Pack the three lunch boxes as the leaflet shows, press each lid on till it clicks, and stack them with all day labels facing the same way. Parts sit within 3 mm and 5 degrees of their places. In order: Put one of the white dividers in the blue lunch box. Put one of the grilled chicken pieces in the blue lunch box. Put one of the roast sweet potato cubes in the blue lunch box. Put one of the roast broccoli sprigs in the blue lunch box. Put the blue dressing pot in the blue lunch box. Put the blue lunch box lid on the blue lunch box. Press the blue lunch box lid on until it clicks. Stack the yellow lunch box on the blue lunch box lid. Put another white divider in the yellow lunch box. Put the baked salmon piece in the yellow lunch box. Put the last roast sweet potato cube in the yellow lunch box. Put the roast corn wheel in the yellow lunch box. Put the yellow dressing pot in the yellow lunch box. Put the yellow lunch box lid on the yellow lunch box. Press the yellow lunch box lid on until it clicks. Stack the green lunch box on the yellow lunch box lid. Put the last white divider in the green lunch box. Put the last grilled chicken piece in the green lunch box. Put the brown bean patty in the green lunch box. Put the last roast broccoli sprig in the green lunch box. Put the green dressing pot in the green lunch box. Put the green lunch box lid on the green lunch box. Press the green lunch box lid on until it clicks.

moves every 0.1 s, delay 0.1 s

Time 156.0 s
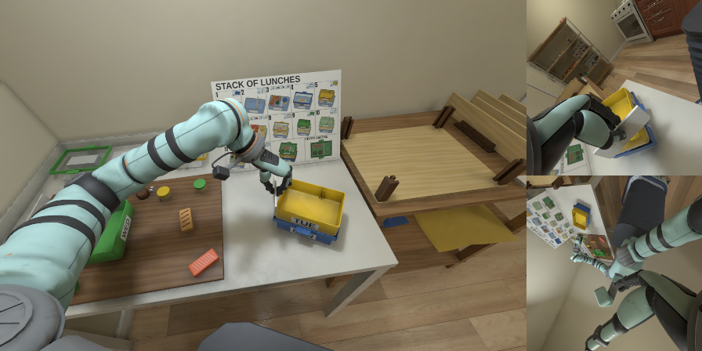C548 R613488216431459559442580488081t513490603i518589604m503590605e619545174 L506603325499600499400499508000t513468604i519456605m505456605e415584309 E516542

L551494503501516499500e556496514
L545500502501515499500
L535509502501513499500
L523514501501509499500
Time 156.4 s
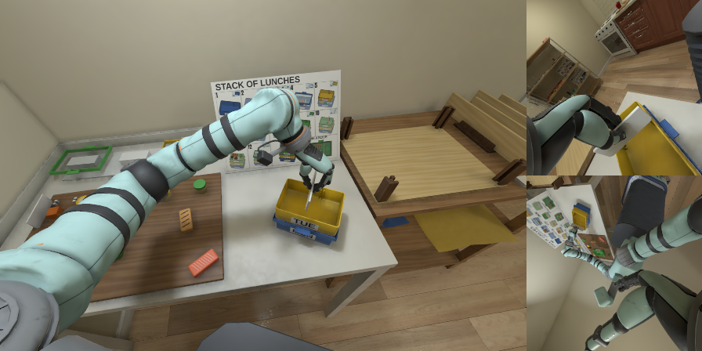C548 R613488216431459559441580488081t513490603i518589604m503590605e619545174 L526603326499600499405499531000t513468604i520456605m506456605e437583315 E516542

L511514500501504499500
L503510499
L499504499
hold
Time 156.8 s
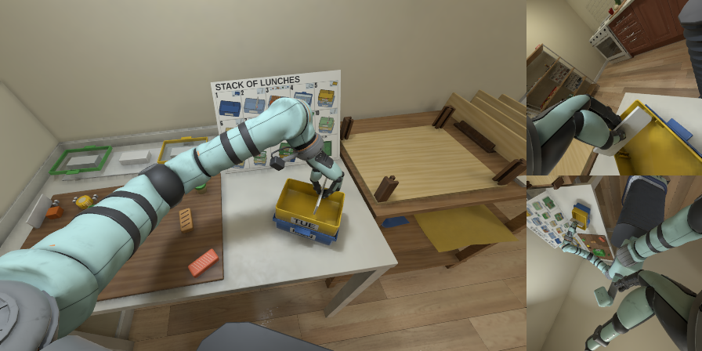C548 R613488216431459559442580488081t513490603i518589604m503590605e619545174 L531609327500600500407500536000t513468604i520456605m506456605e445585314 E516542

hold
hold
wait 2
L498498498
hold
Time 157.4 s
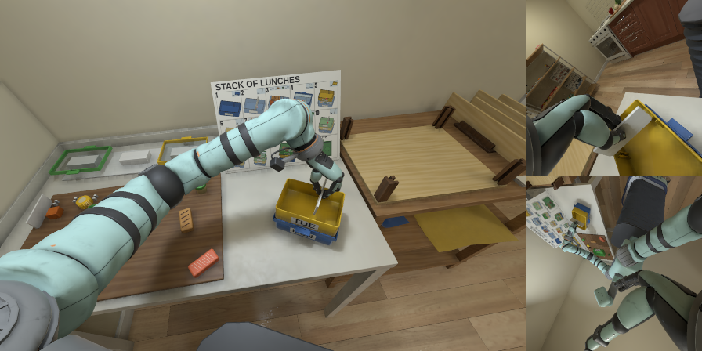C548 R613488216431459559441580488081t513490603i518589604m503590605e619545174 L531609327500600500407500536000t513468604i520456605m506456605e445585314 E516542

hold
hold
L501501499501500506500
L503503499503500511500
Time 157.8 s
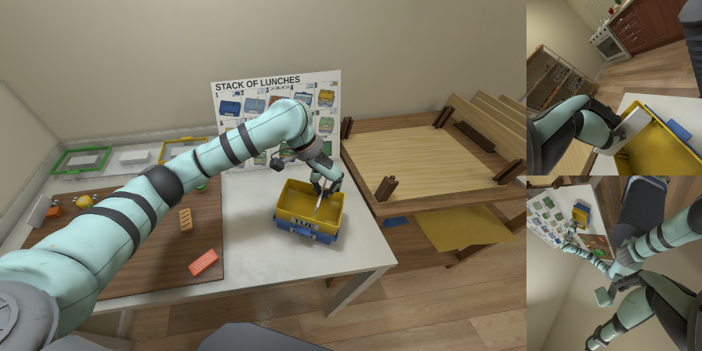C548 R613488216431459559442580488081t513490603i518589604m503590605e619545174 L531609326499600500407499536000t513468604i520457605m506456605e444585314 E516542

L504504498504499513500
L503504498503499512500t501486495i498507497m498507496
L502503498502500508500
L502502498
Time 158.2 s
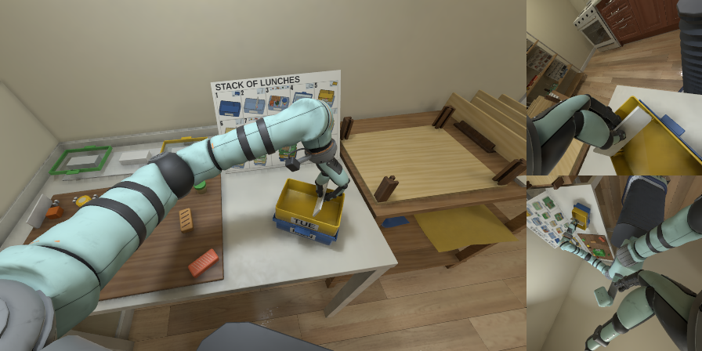C548 R613488216431459559441580488081t513490603i518589604m503590605e619545174 L532611326481598504408480535000t513468604i520456605m505456605e451579316 E516542

L502501498
L501501498499500498500
L497501500497500492500
L493500502495499485500
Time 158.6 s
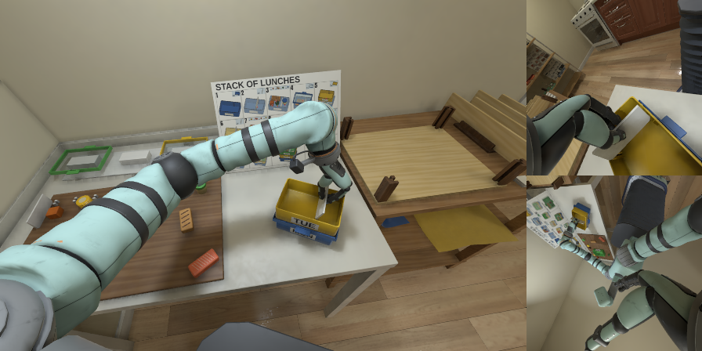C548 R613488216431459559442580488081t513490603i518589604m503590605e619545174 L533612326482598504408482535000t513468604i520456605m504456605e453579316 E516542

L490501503493499482500
L490503503493500483500
L493503502496500490500
hold
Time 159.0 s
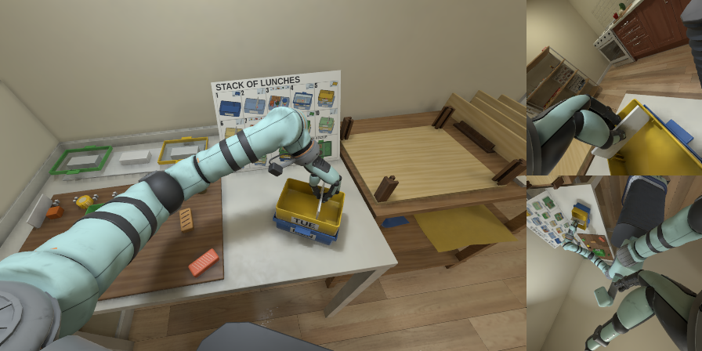C548 R613488216431459559442580488081t513490603i518589604m503590605e619545174 L531612327505600495407507535000t513468604i520456605m504456604e444589313 E516542

Li498508497m501506498
L499503500
L499502500
L499499500
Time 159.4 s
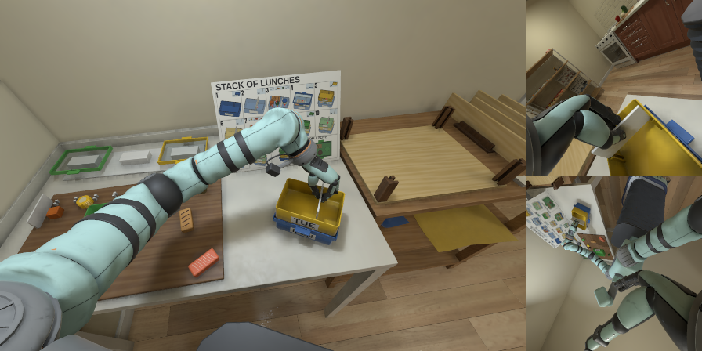C548 R613489216431459559441580488081t513490603i518589604m503590605e619545174 L531612327506600494407508535000t513468604i520456605m506456605e443590312 E516542

L499495500
L499491499
L499489499
L498492499
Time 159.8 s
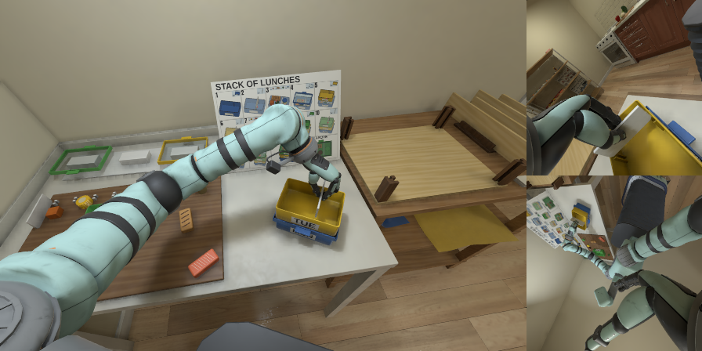C548 R613488216431459559441580487081t513490603i518589604m503590605e619545174 L531610327506600494407508535000t513468604i520456605m506456605e443588313 E516542

hold
hold
L499498499
hold
L501500499502501504500e507498501
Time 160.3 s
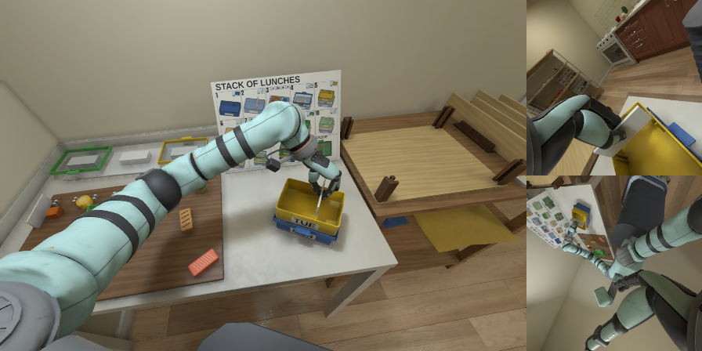C548 R613488216431459559442580488081t513490603i518589604m503590605e619545174 L531609327506600494407508535000t513468604i520456605m506456605e443587313 E516542

L502501498505501509500
L503501497506501512500
L503502497506501513500
L503502497506501512500
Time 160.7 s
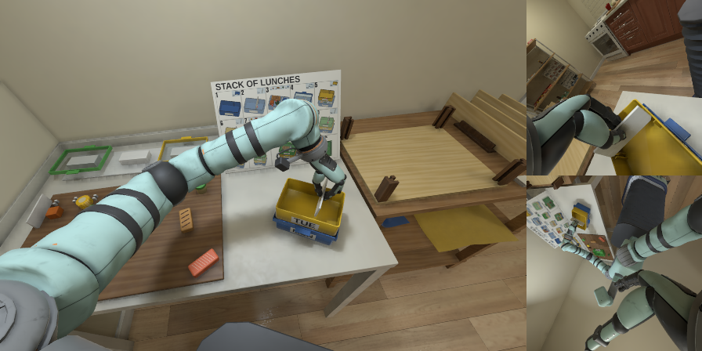C548 R613488216431459559442580488081t513490603i518589604m503590605e619545174 L532610326492600501407492536000t513468604i520456605m506456605e447584315 E516542

L503502497506501510500
L502502497
L501502498t501486495m499507496
L502501498500500500500
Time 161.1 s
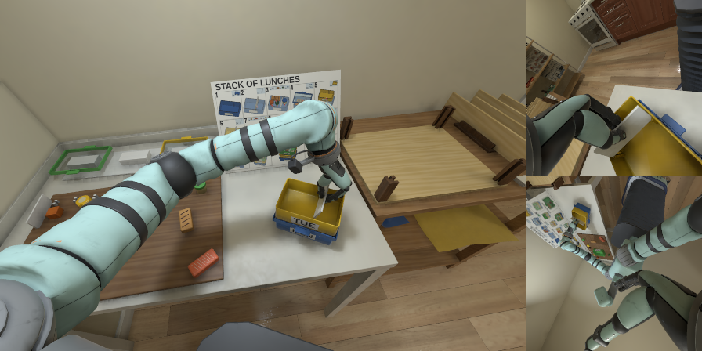C548 R613488216431459559441580488081t513490603i518589604m503590605e619545174 L533612325481598507409479536000t513468604i520456605m506456605e452579316 E516542

L501501498500500499500
L497500500497500492500
L493500502494500485500
L490501503493499483500
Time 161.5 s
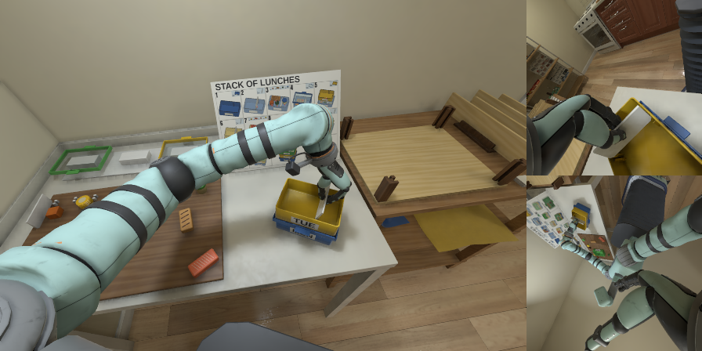C548 R613488216431459559441580488081t513490603i518589604m503590605e619545174 L533612325488599504408488537000t513468604i520456605m506456605e451581315 E516542

L490502502494500484500
L494501501497500489500
L498499500
hold
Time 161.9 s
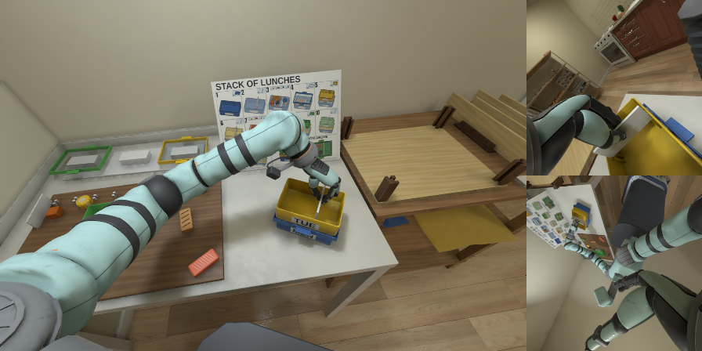C548 R613488216431459559442580488081t513490603i518589604m503590605e619545174 L532613326508600498407508537000t513468604i520456605m506456605e443590311 E516542

hold
L499508499499500500500
L498515499
L499515499
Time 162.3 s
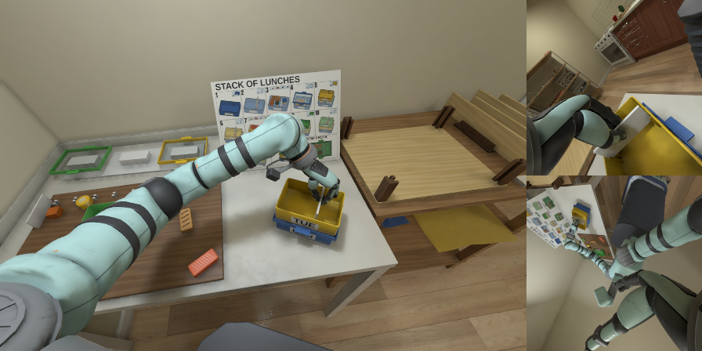C548 R613488216431459559441580488081t513490603i518589604m503590605e619545174 L531616326507600497407508537000t513468604i520456605m506456605e443591311 E516542

L499511499
L499508499
L499505499t502486494
L499502499
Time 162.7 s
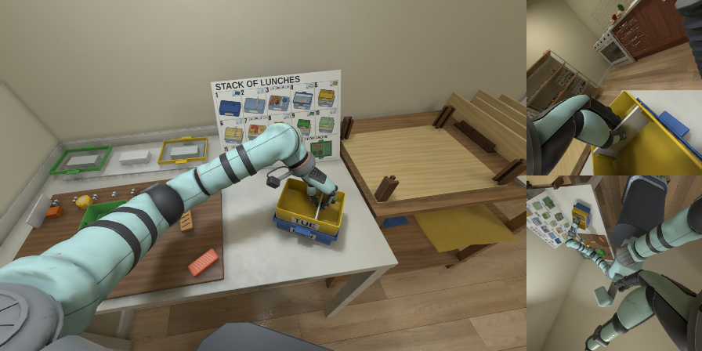C548 R613488216431459559442580488081t513490603i518589604m503590605e619545174 L531621326507600497407508537000t513468604i520456605m506456605e443594309 E516542

hold
hold
Lt501489496i499506498m499505497
Lt500496499i500502499m499502499
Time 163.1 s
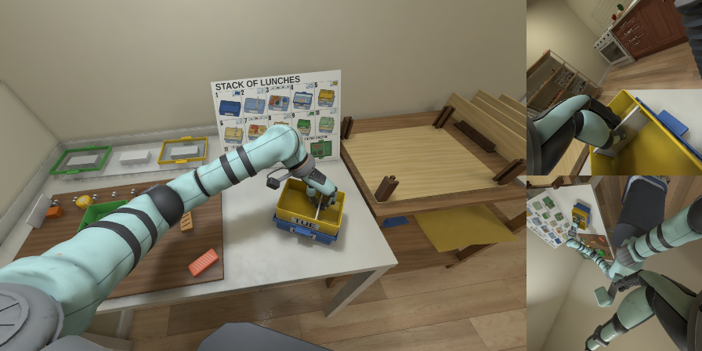C548 R613488216431459559442580488081t513490603i518589604m503590605e619545174 L531622326507600497407508537000t513468604i520456605m506456605e443595309 E516542

Lt500501500i500499500m500499500
Lt500501500m500499500
Lt500502500i500498500m501498500
Lt500502500i500498500m500498500
Lt500505500i499493500m500493500
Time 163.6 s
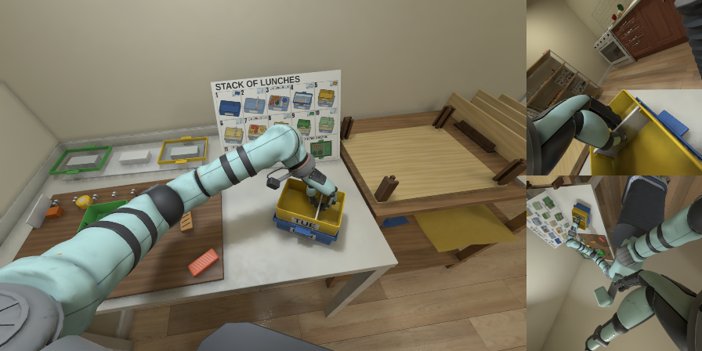C548 R613488216431459559442580488081t513490603i518589604m503590605e619545174 L531622326507600497407508537004t513470604i520454606m506454605e443595309 E516542

Lt500505500
Lt500503500i500495500
Lt499500500m499498500
L499497500t500499500
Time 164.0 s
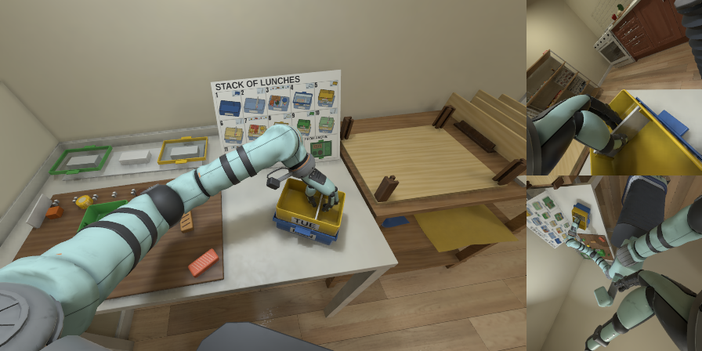C548 R613488216431459559442580488081t513490603i518589604m503590605e619545174 L531622326507600497407508537014t513475604i520448606m506448605e443595309 E516542

L498488500
L496477499e500491505
L489471496501503501500e495487508
L480471492501505502500t500503500i500497500m500497500e487485509
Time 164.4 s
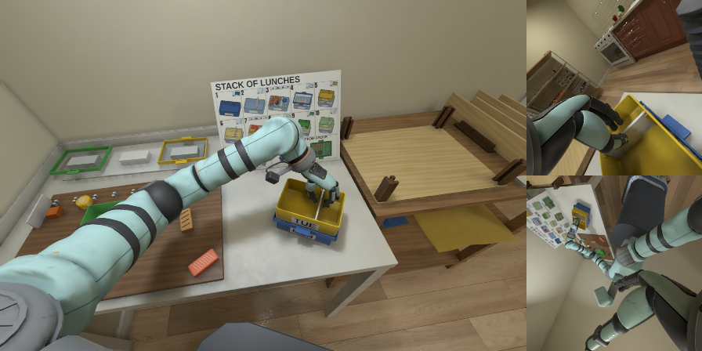C548 R613488216431459559441580488081t513490603i518589604m503590605e619545174 L530615326507600497408508537014t513474604i520448606m505448605e442593310 E516542

L468483487501507502500t500509500i500491500m500491500e476492504
L457497483501508503500t500514500i500486500m500486500e466499497
L452506481501509503500t500513500i500487500m500487500
L451510481501509503500
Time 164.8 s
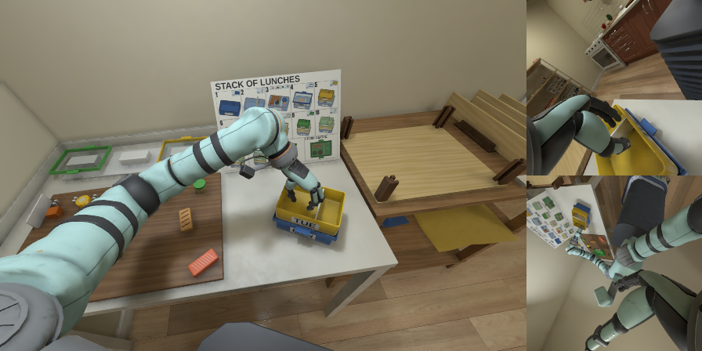C548 R613488216431459559442580488081t513490603i518589604m503590605e619545174 L515610320504600499412504547033t513483604i520438606m505437605e432589311 E516542

L452511481500509503500
L453511480500509504500
L452511480501509504500
L452511480501509503500e462499479
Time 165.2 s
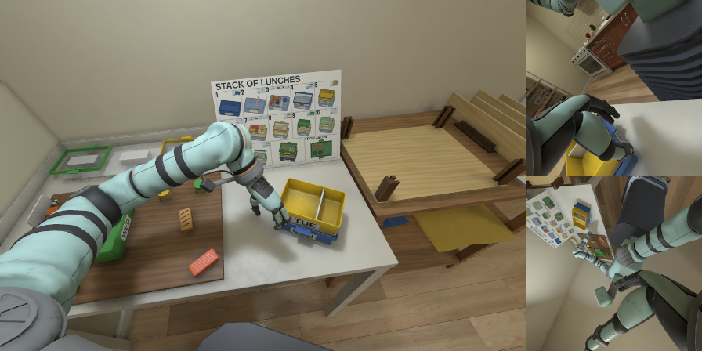C548 R613488216431459559441580488081t513490603i518589604m503590605e619545174 L495615312499600501418499558045t513489604i520432606m505432605e414590306 E516542

L452511480501510503500e463499476
L452511480502509503500
L452511481502509503500
L454511481501509503500
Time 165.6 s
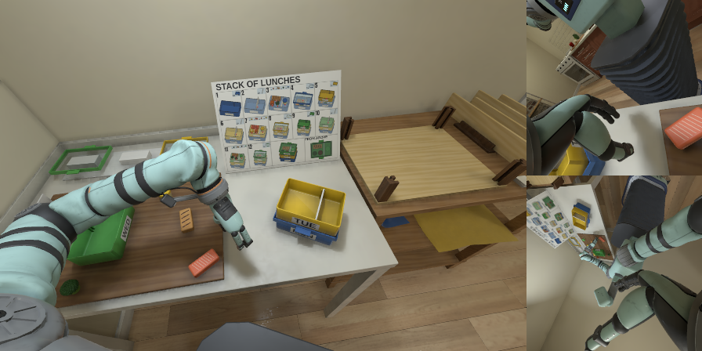C548 R613488216431459559442580488081t513490603i518589604m503590605e619545174 L475620304496600505427494568045t513489604i520432606m505432605e397589295 E516542

L459512483501508503500
L467512486501506502500
L478512491501504502500e488501483
L488512495500503502500
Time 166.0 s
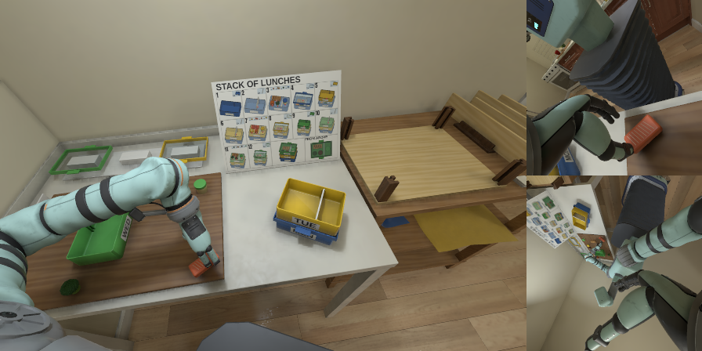C548 R613488216431459559442580488081t513490603i518589604m503590605e620545174 L459626298494600508434490575045t513489604i520432606m505432605e384585284 E516542

L495507498
hold
L499499499
hold
L499500499
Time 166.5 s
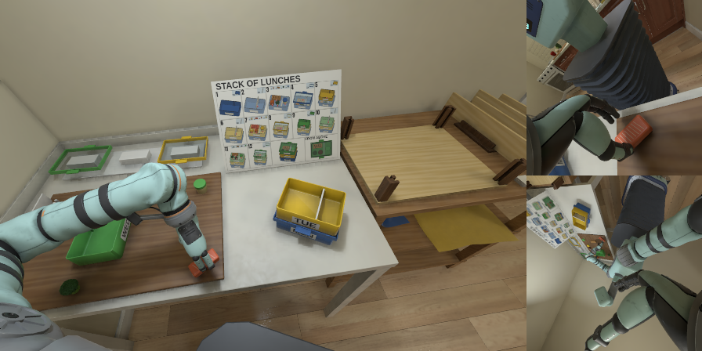C548 R613488216431459559442580488081t513490603i518589604m503590605e619545174 L457628297493599508436490576045t513489604i520432606m505432605e383586281 E516542

L499507499
L499513499
L499515499
L499514499
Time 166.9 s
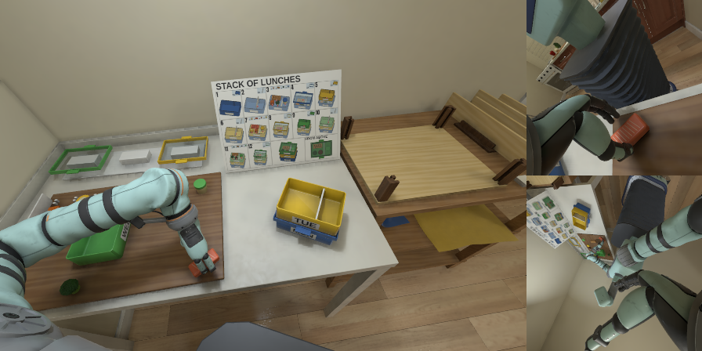C548 R613488216431459559442580488081t513490603i518589604m503590605e619545174 L457633297493599507436490576045t513489604i520432606m505432605e384588280 E516542

L499512499
L499509499
L499504499
hold
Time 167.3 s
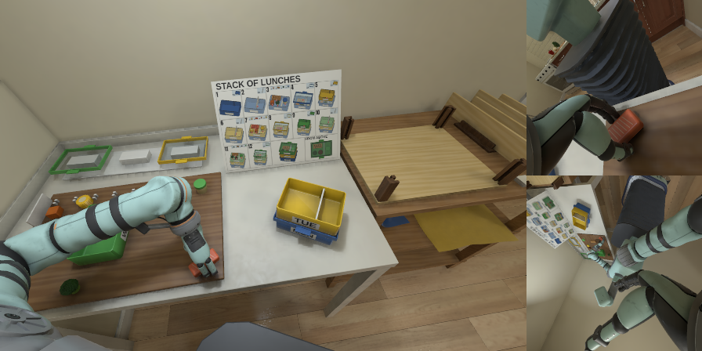C548 R613488216431459559442580488081t513490603i518589604m503590605e619545174 L457638297493599507436490576045t513489604i520432606m505432605e385592278 E516542

hold
Lt500496500i500503500m500503500
Lt500491500i500508500m500509500
Lt500498500i500503500m500504500
Lt500494499i500502499m500502499
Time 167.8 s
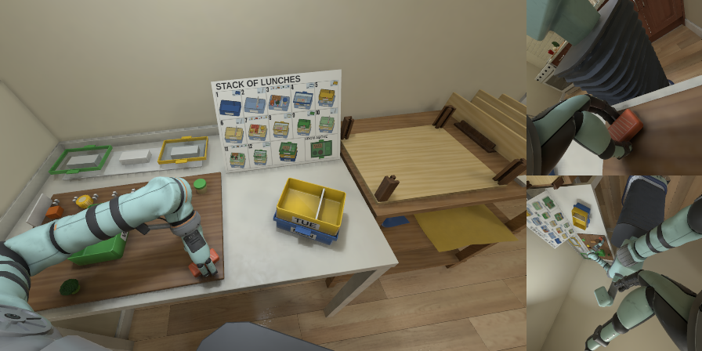C548 R613488216431459559442580488081t513490603i518589604m503590605e619545174 L457638297493599508436490576035t513484604i520437606m505437605e385592278 E516542

Lt500499500i500503500m500502500
Lt500497500i500506500m500505500
Lt500502500i500505500m500504500
Lt500498500i500501500m500500499
Lt501492499i499501499m500501499
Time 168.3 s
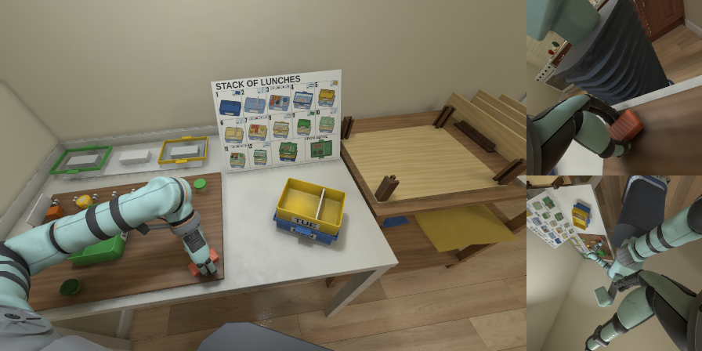C548 R613488216431459559442580488081t513490603i518589604m503590605e619545174 L457638297493599508436490576032t513484604i520440606m505440605e385592278 E516542

Lt501486498i499503499m500502499
Li499504499m500505499
Lt501488498i499506499m500506499
Li500507499m500507499
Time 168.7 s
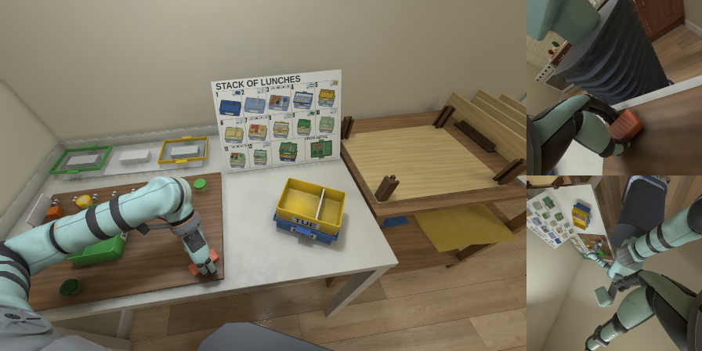C548 R613488216431459559442580488081t513490603i518589604m503590605e619545174 L457638297493599508436490576030t513482604i520439605m506439605e385592278 E516542

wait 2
L499488500
L499477500
L500473500
L500475499e497488506
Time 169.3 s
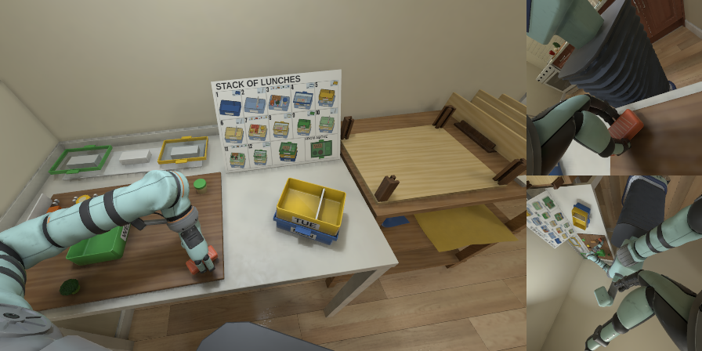C548 R613488216431459559442580488081t513490603i518589604m503590605e620545174 L457632297493599508436489576030t513482604i521440605m506440605e384589279 E516542

L499485499e498494502
L499495499
hold
hold
B500501499
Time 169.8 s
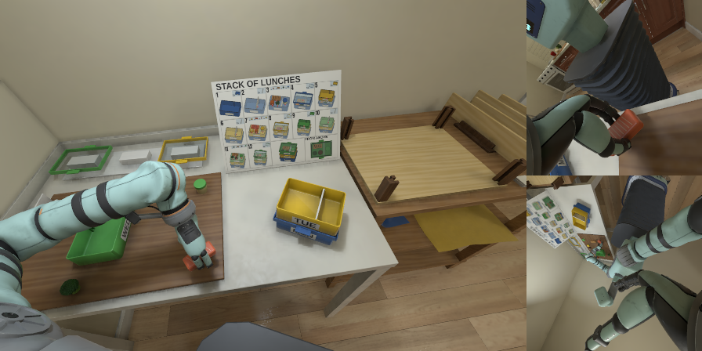C548 R613488216431459559442580488081t513490603i518589604m503590605e619545174 L457627297493599508436490576030t513482604i521440605m506440605e383585281 E516542

B501506489
B502515472
B503524456
B503529447
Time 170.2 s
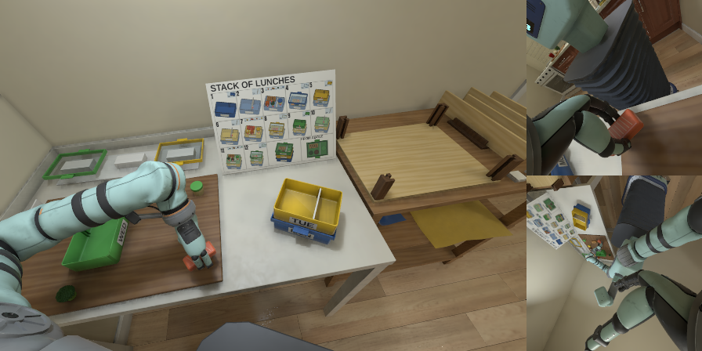C548 R613489216431458559441580488081t513490603i518589604m503590605e618545175 L456627297493599508436489576030t513482604i521440605m506440605e381585282 E516542

B503528447
B503523456
B502514473
hold
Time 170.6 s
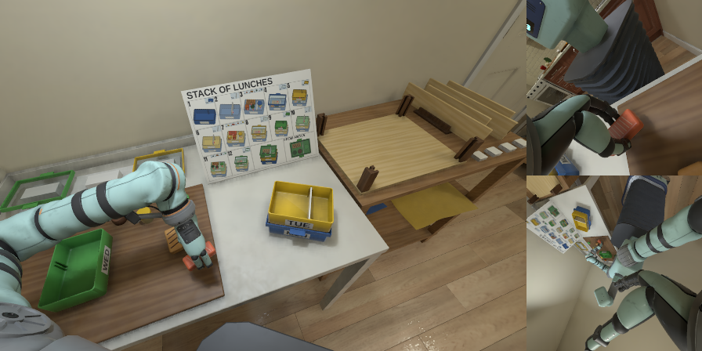C548 R613488216431459559442581488081t513490603i518589604m503590605e621545174 L458627297494600508436490576030t513482604i521440605m506440605e385585281 E516542

hold
L502497498501500500500
hold
hold
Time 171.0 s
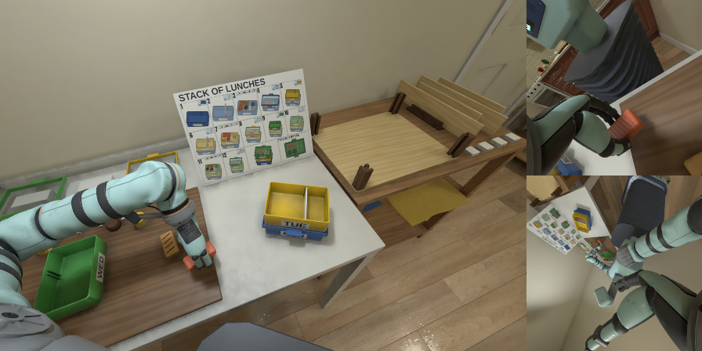C548 R613489216431458559441580488081t513490603i518589604m503590605e619545174 L457627297493599508436489576030t513482604i521440605m506440605e382585281 E516542

hold
hold
hold
hold
